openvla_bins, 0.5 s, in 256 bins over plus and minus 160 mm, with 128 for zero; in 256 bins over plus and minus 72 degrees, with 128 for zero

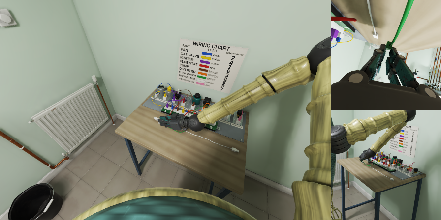R -17 70 802, -75 2 66, -52 60 -61, 12. Base. Camera 685, 0 -72 -69

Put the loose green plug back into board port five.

152 87 95 122 127 81 18 128 128 128
